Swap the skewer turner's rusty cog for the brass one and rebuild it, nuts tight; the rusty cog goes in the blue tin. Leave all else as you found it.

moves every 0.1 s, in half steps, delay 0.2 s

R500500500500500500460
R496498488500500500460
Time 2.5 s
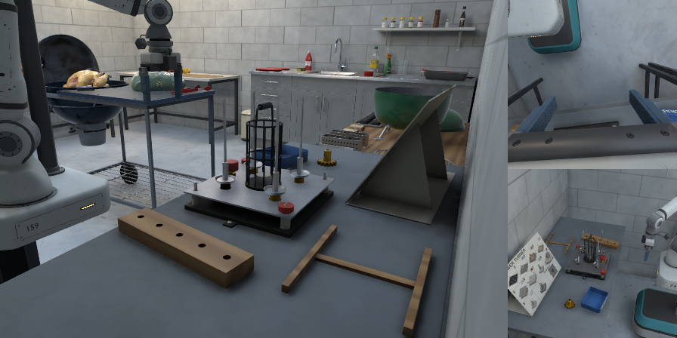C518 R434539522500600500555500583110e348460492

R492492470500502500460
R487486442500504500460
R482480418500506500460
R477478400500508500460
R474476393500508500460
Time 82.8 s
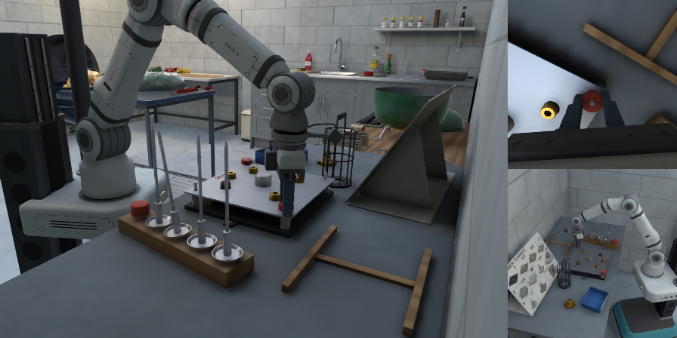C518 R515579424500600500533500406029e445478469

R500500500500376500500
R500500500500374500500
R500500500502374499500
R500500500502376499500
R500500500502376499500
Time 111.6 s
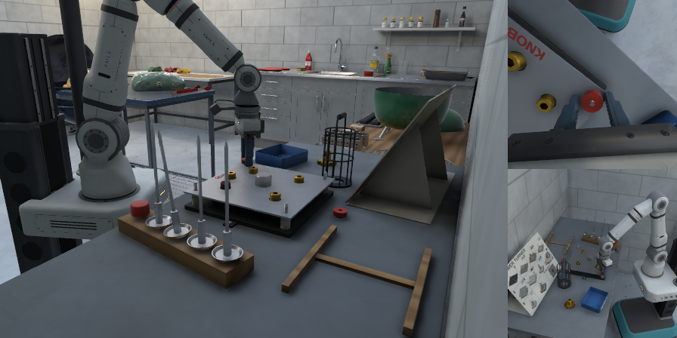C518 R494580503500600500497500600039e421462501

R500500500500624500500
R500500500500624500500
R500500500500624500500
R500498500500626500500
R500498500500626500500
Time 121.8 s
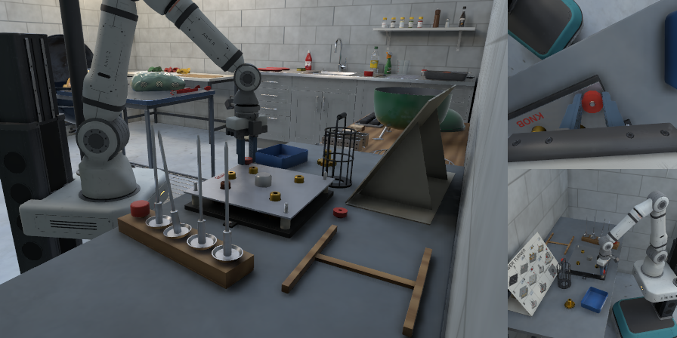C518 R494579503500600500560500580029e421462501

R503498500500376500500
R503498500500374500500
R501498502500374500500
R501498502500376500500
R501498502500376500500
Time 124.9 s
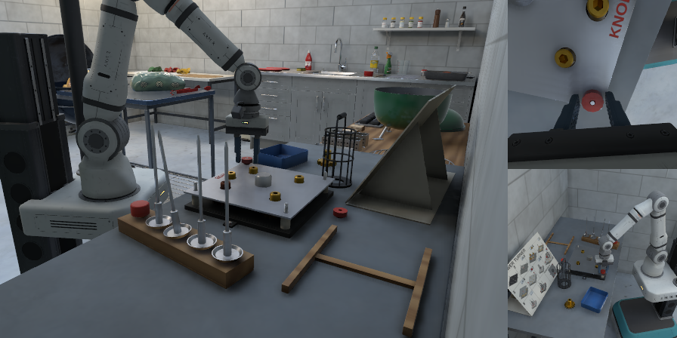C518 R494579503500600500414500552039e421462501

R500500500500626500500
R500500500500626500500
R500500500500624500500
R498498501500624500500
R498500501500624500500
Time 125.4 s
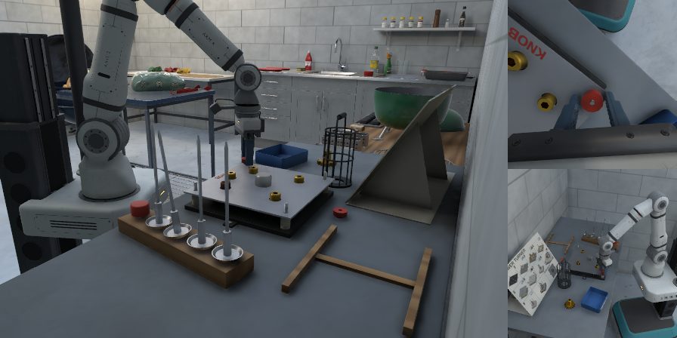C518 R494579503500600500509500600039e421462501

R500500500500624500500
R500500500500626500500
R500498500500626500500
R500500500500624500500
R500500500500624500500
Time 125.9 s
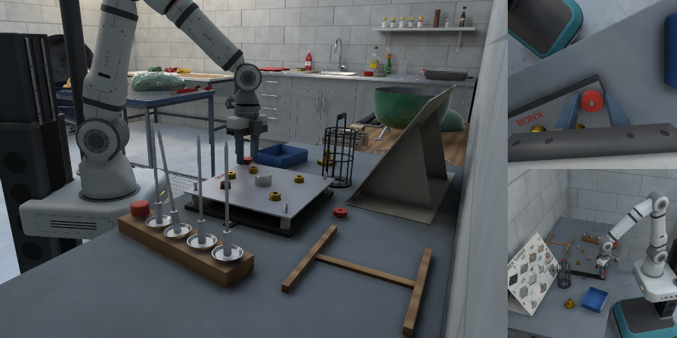C518 R494579503500600500593500536039e421462501

R500500500500626500500
R500498500500626500500
R500500500500622500500
R500500500500606500500
R500500500500586500500
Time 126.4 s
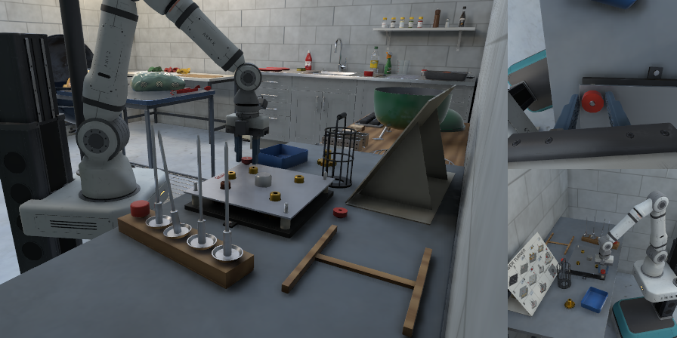C518 R494579503500600500580500440039e421462501

R500498500500552500500
R500500500500520500461
hold
hold
hold
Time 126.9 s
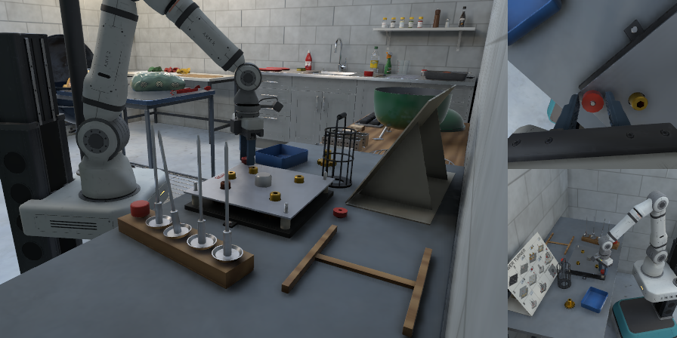C518 R494579503500600500540500408039e421462501

hold
hold
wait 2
R498498501500468500500
R498498501500432500500
R500498500500402500500
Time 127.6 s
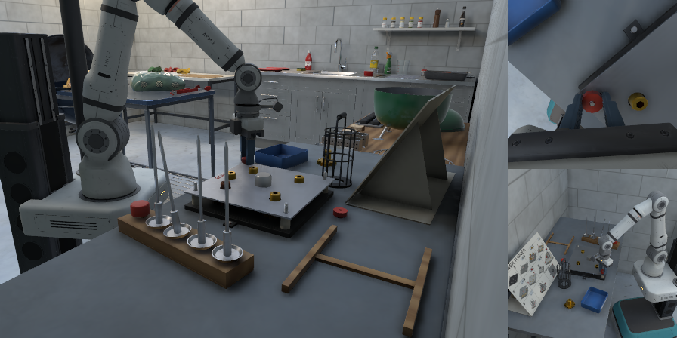C518 R494579503500600500547500412029e421462501

R500498500500386500500
R500498500500376500500
R500498500500374500500
R500498500502374499500
R500498500502376499500
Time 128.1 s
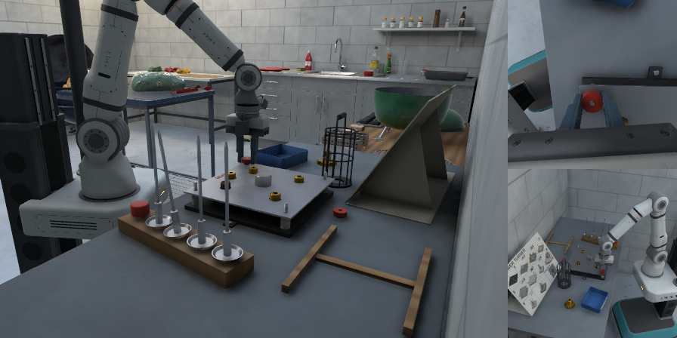C518 R494579503500600500598500481029e421462501

R500498500500376500500
R500498500500376500500
R500498500502374499500
R500498500502374499500
R501498502500376500500
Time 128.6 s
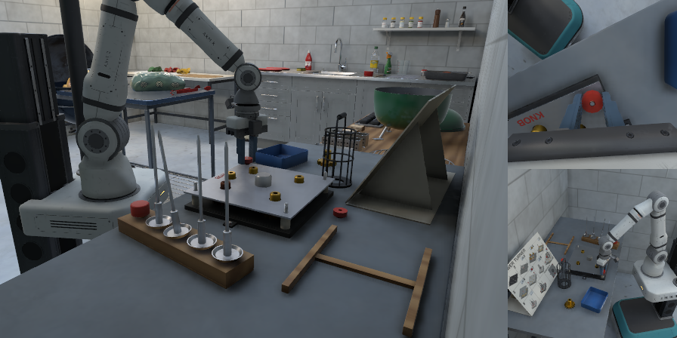C518 R494579503500600500560500580029e421462501

R501498502500376500500
R501498502501374502500
R501498502501374502500
R501498502500376500500
R501498502500376500500
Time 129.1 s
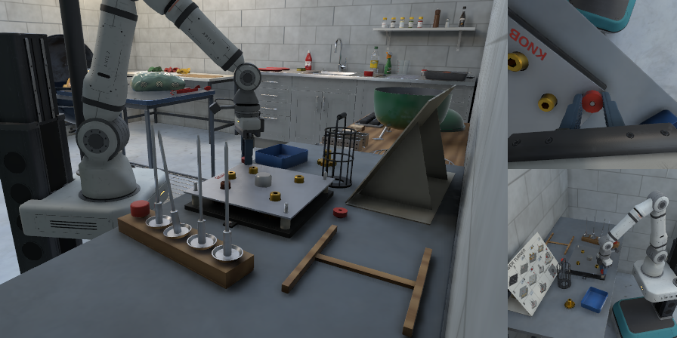C518 R494579503500600500454500589029e421462501

R501498502501374502500
R501498502501374502500
R501498502501376502500
R500498503501376502500
R500498503501374502500
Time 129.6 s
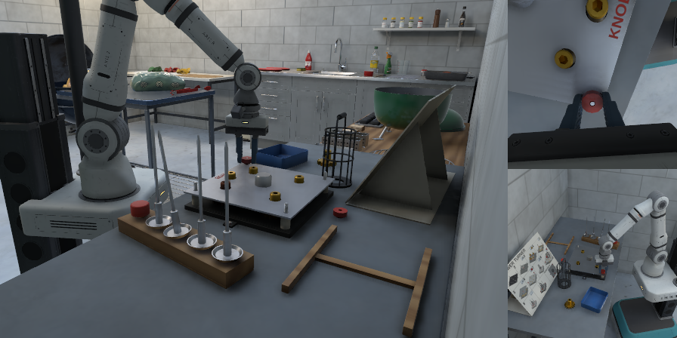C518 R494579502500600500400500498029e421462501

R500498503501378502500
R500498503501392502500
R500498503501414502500
R500498503501450502500
R498498501500480500510
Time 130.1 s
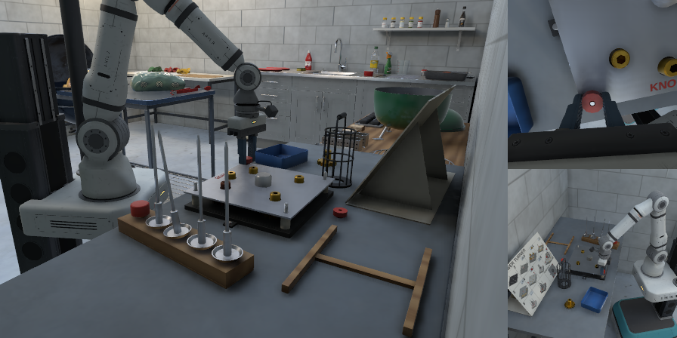C518 R494579503500600500451500413029e421462501

hold
hold
hold
hold
hold
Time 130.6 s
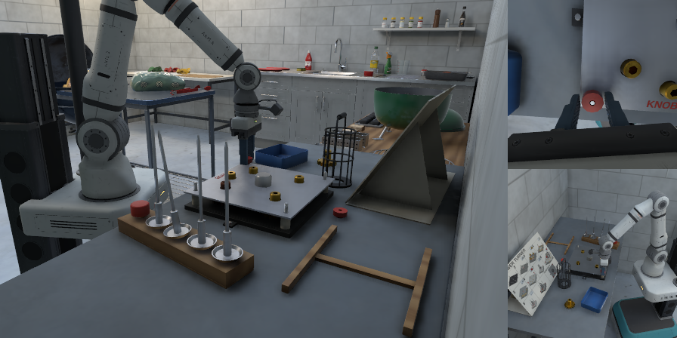C518 R494578503500600500465500406039e420462501

R500500500500532500500
R500500500500564500500
R500500500501590502500
R500500500501606502500
R500500500498614501500
R500500500498616501500
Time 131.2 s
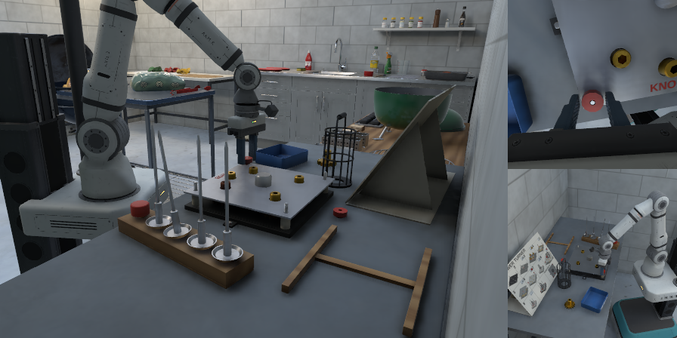C518 R494578503500600500425500434039e421462501

R500500500500616500500
R500500500500618500500
R500498500500616500500
R500498500500616500500
R500500500500616500500
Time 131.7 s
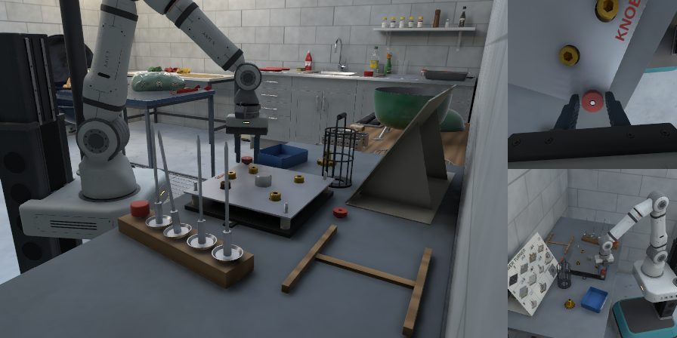C518 R494578503500600500409500541039e421462501

R500500500500616500500
R500500500498616501500
R500500500500616500500
R500500500500616500500
R500500500500618500500
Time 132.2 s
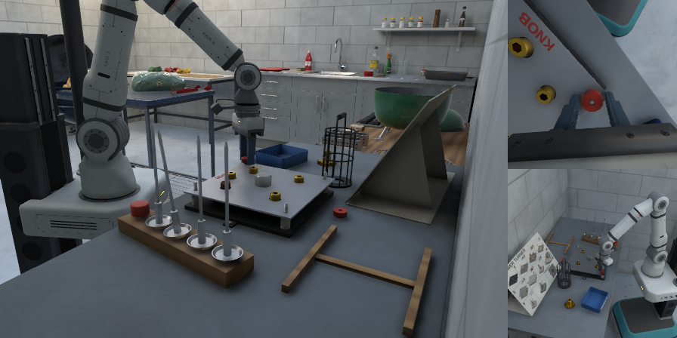C518 R494578503500600500479500598039e421462501

R500500500500618500500
R500500500500616500500
R498498501500616500500
R500498500500616500500
R500500500500616500500
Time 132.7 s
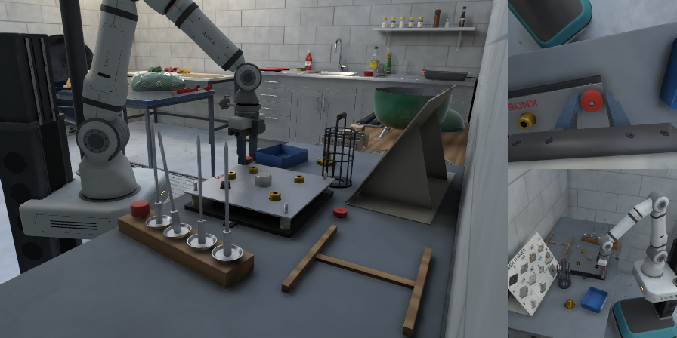C518 R494579503500600500574500567039e421462501

R500500500500614500500
R500500500500600500500
R500500500500580500500
R500500500500548500500
R500500500500518500461
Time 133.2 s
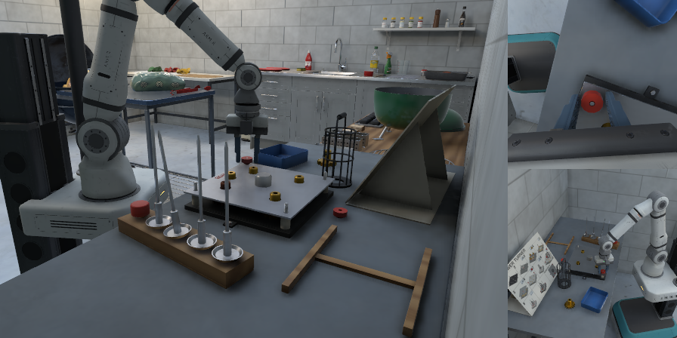C518 R494578503500600500597500478039e421462501

hold
hold
hold
hold
hold
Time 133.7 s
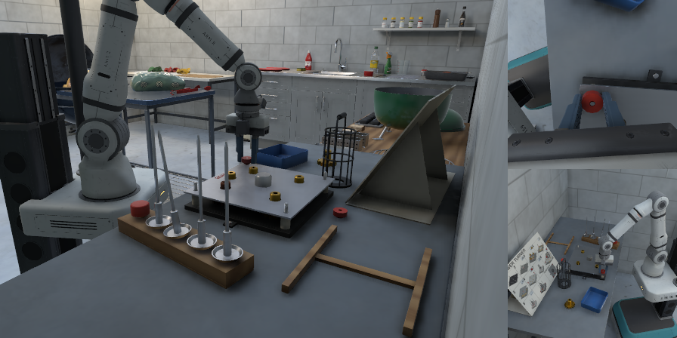C518 R494579503500600500593500464029e421462501

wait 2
R500498500500470500500
R500498500500436500500
R500498500500408500500
R500498500500392500500
R500498500500384500500
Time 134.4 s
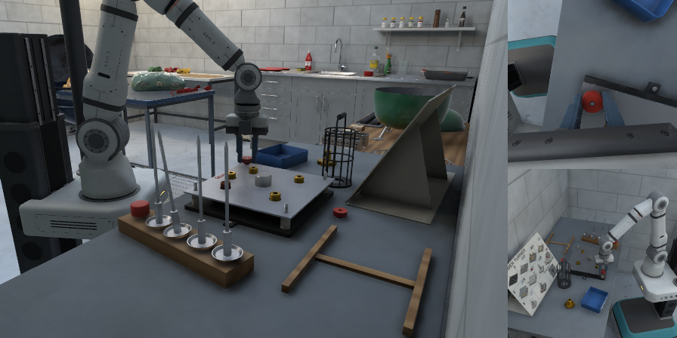C518 R494579503500600500599500512029e421462501

R500498500502382499500
R502498499502382499500
R502498499500382500500
R502498499500382500500
R503498500502382499500
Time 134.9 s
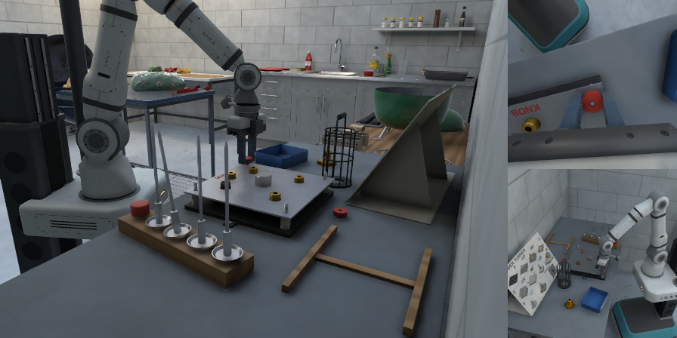C518 R494578503500600500548501588029e421462501

R503498500500382500500
R503498500500382500500
R501498502502382499500
R501498502500382500500
R501498502500382500500
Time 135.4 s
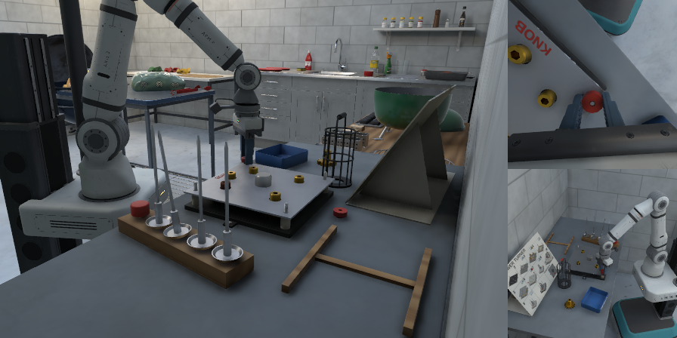C518 R494578503500600500447500585029e420462501

R501498502501382502500
R501498502501382502500
R501498502501384502500
R500498503501384502500
R500498503501382502500
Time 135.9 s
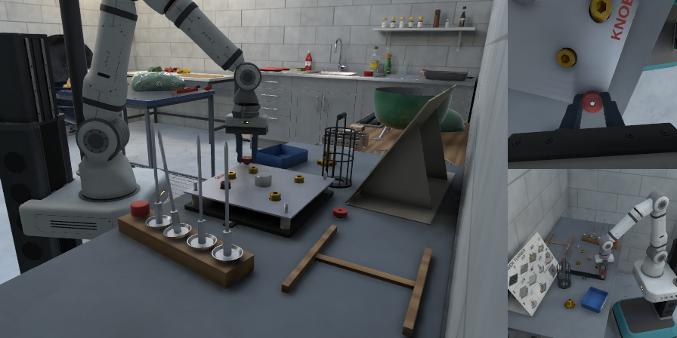C518 R494578502500600499400500496029e421462501

R500498503501382502500
R500498503501384502500
R500496503501398502500
R498496501500418500500
R498496501500452500500
